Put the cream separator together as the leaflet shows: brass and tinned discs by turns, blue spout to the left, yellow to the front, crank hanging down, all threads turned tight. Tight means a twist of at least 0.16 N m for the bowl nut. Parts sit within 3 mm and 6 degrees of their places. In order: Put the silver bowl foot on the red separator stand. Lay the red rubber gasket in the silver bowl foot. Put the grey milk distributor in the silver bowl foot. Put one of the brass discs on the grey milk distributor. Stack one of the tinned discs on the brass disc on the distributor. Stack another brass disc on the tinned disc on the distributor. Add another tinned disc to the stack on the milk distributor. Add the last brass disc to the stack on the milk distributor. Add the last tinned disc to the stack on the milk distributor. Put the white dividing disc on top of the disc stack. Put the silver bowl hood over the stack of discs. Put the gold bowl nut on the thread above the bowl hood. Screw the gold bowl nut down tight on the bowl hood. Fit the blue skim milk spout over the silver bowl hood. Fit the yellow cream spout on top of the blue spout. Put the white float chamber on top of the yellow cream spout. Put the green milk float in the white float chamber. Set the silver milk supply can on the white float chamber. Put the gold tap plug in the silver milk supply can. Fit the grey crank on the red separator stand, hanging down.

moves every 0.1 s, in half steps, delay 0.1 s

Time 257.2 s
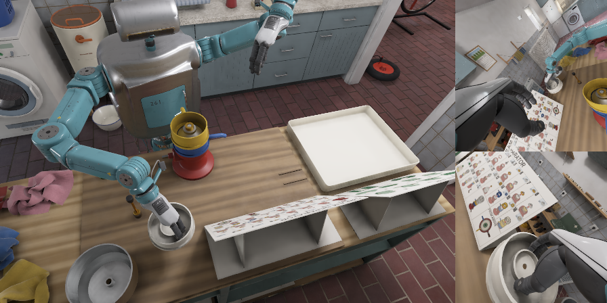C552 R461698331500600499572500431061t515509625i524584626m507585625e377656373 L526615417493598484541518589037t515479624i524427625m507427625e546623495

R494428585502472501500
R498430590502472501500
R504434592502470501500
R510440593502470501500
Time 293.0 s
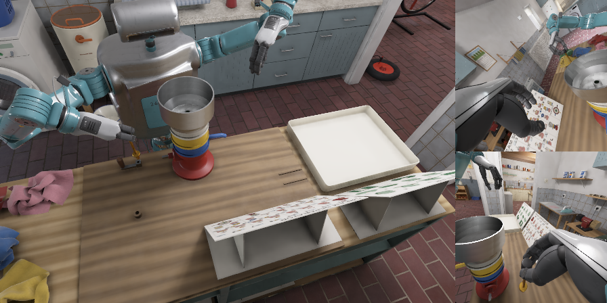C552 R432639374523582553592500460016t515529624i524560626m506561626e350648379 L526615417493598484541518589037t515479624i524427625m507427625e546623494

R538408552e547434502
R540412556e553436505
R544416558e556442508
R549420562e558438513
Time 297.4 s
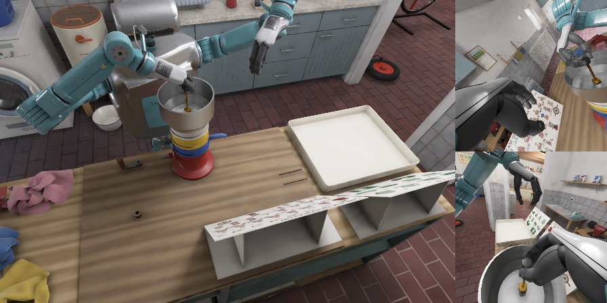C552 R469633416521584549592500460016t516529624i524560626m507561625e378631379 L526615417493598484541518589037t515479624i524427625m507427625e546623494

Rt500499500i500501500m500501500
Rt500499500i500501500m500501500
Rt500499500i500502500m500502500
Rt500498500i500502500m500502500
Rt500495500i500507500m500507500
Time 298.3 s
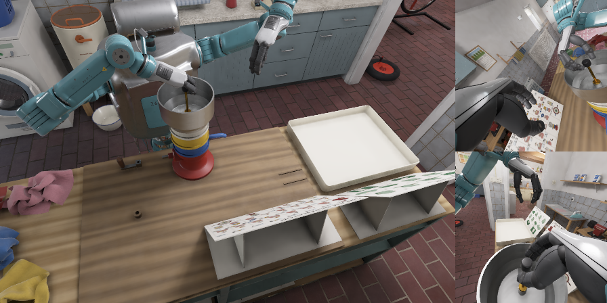C552 R469635416521584549592500460039t516519624i524573626m507573625e377632378 L526615417493598484541518589037t515479624i524427625m507427625e546623494

hold
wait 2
R500484500
R500466500
R493454497
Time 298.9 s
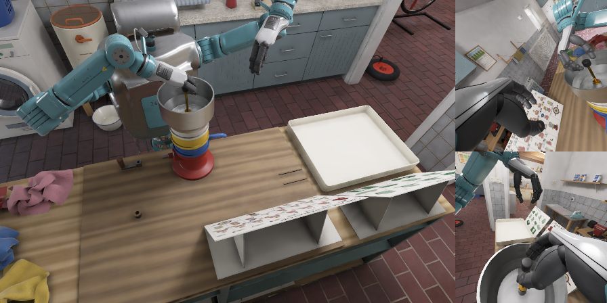C552 R469634416521584549592500460041t516519624i524575626m507574626e378631378 L526615417493598484541518589037t515479624i524427625m507427625e546623494

R483456490
R462468478
R443484467e452506500
R438502463
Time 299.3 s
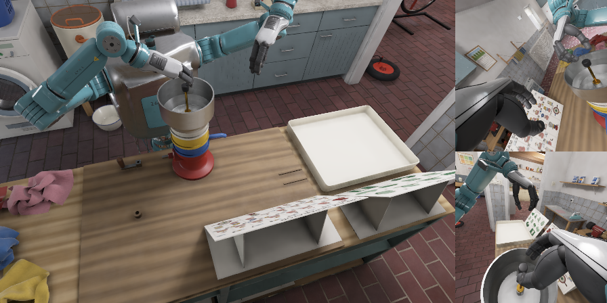C552 R465625414521584549592500460041t516519624i524575626m507574626e377628380 L526615417493598484541518589037t515479624i524427625m507427625e546623494

R443512465
R459518474
R473518483
R486512491
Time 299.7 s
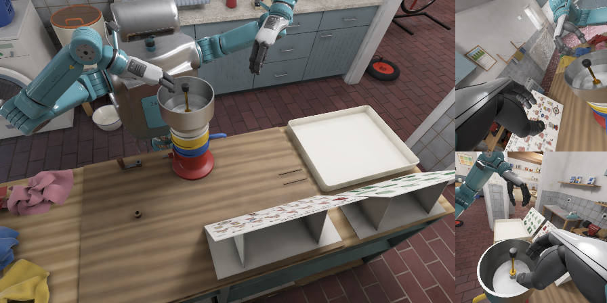C552 R454627407522584549592500460041t516519624i524575626m507574625e366633379 L526615417493598484541518589037t515479624i524427625m507427625e546623494

hold
hold
hold
B496500497
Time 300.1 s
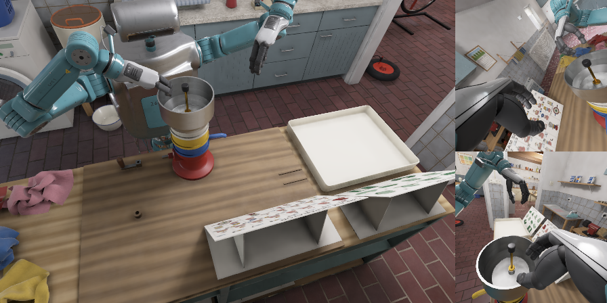C552 R452629406521584549592500460041t516519624i524575626m507574626e364635379 L526615417493598484541518589037t515479624i524427625m507427625e546623494

B486502490
B472504480
B459506470
B449508462
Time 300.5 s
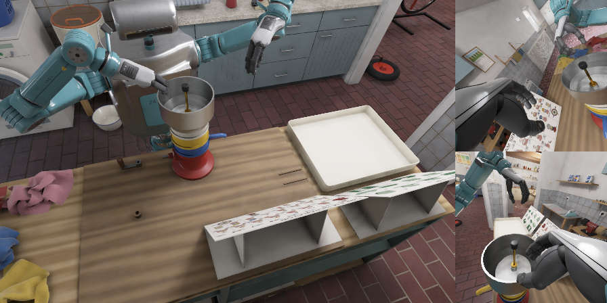C552 R447629410522584549591500458041t516519624i524575626m507574626e358635386 L521615419492598484544517588037t515479624i524427625m507427625e543623496

B443509458
B442509458
B446509460
B453508465
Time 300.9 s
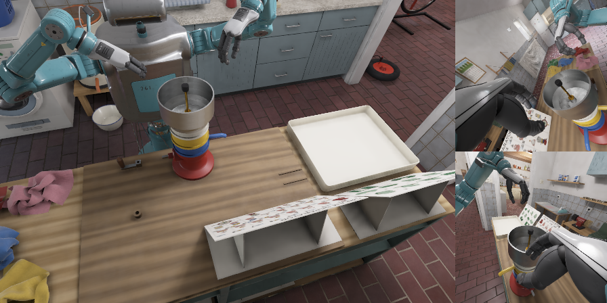C552 R427628431529584545585500447041t516519624i524575626m507574625e336634417 L502615430490598485554518582037t515479624i524427625m507427625e534623503

B463506472
B476503482
hold
hold
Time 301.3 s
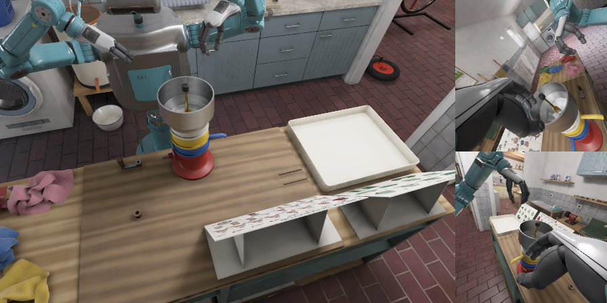C552 R415628447533584543580500440041t516519624i524575626m507574625e323635441 L489615440489598486561518577037t515479624i524427625m507427625e527623510

hold
hold
hold
hold
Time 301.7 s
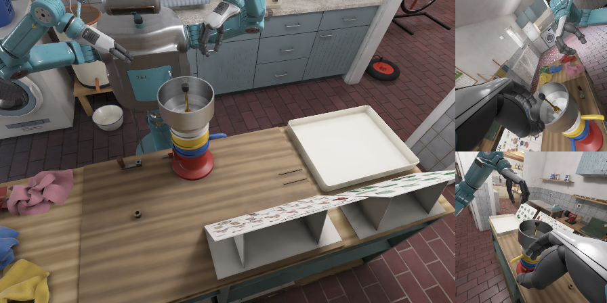C552 R415629446532584543580500440041t516519624i524575626m507574625e323635440 L490615439489598486561518577037t515479624i524427625m507427625e527623509

hold
hold
hold
R502520496494504504500t500502500i500498500m499498500
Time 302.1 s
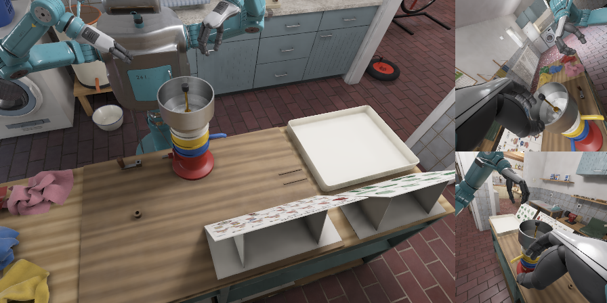C552 R415629446532584543580500440041t516519624i524575626m507574625e323634440 L489615439489598486561518577037t515479624i524427625m507427625e527623509

R505544489489508510500
R508572482483514514500
R511588476478518519500
R512600475477518522500
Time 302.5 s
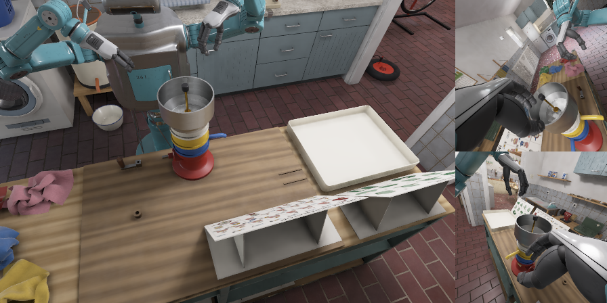C552 R416637444529589535576500435037t516521624i524573626m506573625e322636440 L489615439489598486561518577037t515479624i524427625m507427625e527623509

R513604471476518524500e512504492
R514606469478520525500e520502489
R512606468478520525500e531504486
R510606465478520525500e537510482
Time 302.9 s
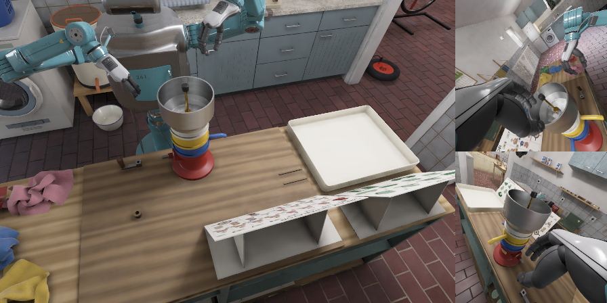C552 R418659437517597516566501425037t516521624i524573626m506573625e325637439 L489615439489598486561518577037t515479624i524427625m507427625e527623509

R509606462479520526500e548512478
R507606461480520528500e556514479
R504606462480520528500
R500606462482520529500
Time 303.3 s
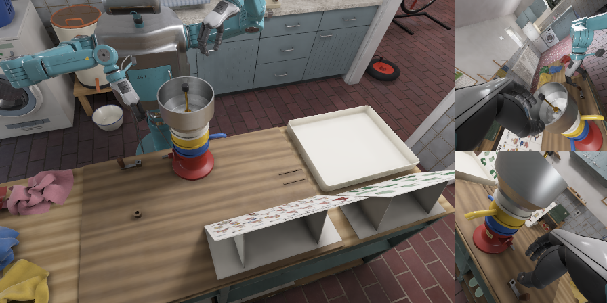C552 R419682429499600500555501416037t516521624i524573626m506573625e334640435 L489615439489598486561518577037t515479624i524427625m507427625e527623509

R494606460484520530500
R490606460484520530500e562532485
R484604462484520530500e560534488
R482598467487520529500e557540491
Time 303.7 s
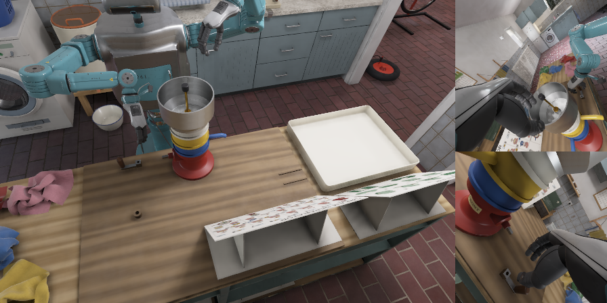C552 R418704420477597490542501409037t516521624i524573626m506573625e347646431 L489615439489598486561518577037t515479624i524427625m507427625e527623509

R479588473490518526500e551542495
R482570483493512521500e537536497
R487548490496508514500e527526499
R494524495497504507500
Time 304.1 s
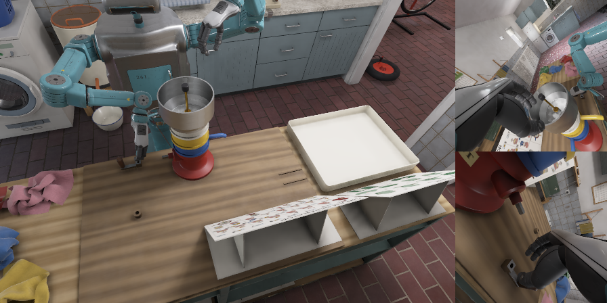C552 R413722414458590487531500405037t516521624i524573626m506573625e357654430 L489615439489598486561518577037t515479624i524427625m507427625e527623509

R498510499
hold
hold
hold
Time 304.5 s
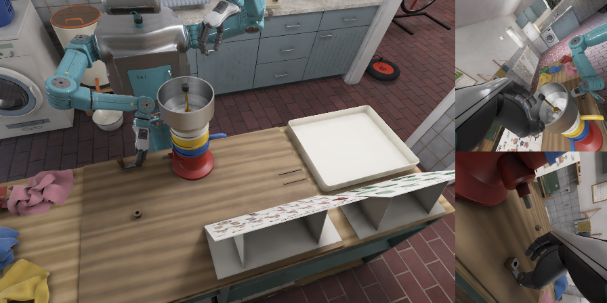C552 R412725414455588486529500404037t516521624i524573626m506573625e359656430 L489615439489598486561518577037t515479624i524427625m507427625e527623509

R500514500
R498528499500498500500
R498538499
R500536500500496500500
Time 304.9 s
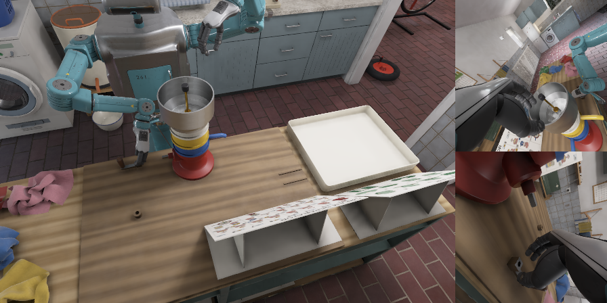C552 R412729413455588486530500404037t516521624i524573626m506573625e359658429 L489615439489598486561518577037t515479624i524427625m507427625e527623509

R500530500
R500524500
R500514500
hold
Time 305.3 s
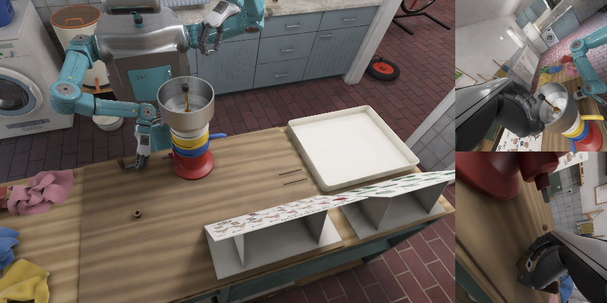C552 R412735413455588485531500405037t516521624i524573626m506573625e360662429 L489615439489598486561518577037t515479624i524427625m507427625e527623509

hold
Rt499503500i500496500m500497500
Rt499508500i500491500m500491500
Rt500512500i500489500m500488500
Rt501509498i499495498m500496498
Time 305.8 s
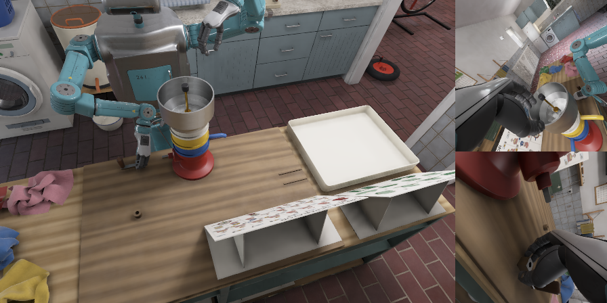C552 R412735413455588485531500405026t515526625i524567626m506567626e360662430 L489615439489598486561518577037t515479624i524427625m507427625e527623509

Rt500501500i499497500m500498500
Rt500508498i499494499m500495498
Rt502520494i498487497m500488496
Rt504532486i497483493m499484492
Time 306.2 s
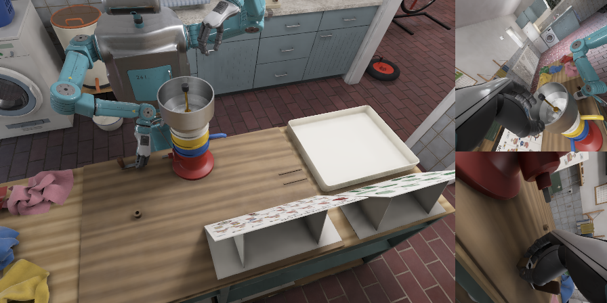C552 R412735413455588485531500405018t515529624i524562626m506563625e360662429 L489615439489598486561518577037t515479624i524427625m507427625e527623509

Rt504531487i498485494m499485493
Rt503528489m499486495
Rt503526490i498486495m500487495
Rt502525491i498487496m500488495
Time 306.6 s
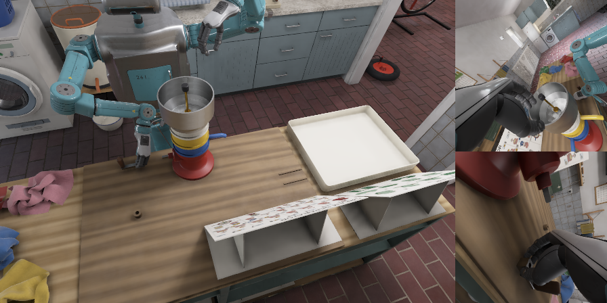C552 R412735413455588485531500405016t515531624i524562625m506562625e360662429 L489615439489598486561518577037t515479624i524427625m507427625e527623509

Rt502522492i498489496m500489495
Rt501519494i499490497m499491496
R500492500t501516495i499491498m499492497
R500480500t501515496i499492498
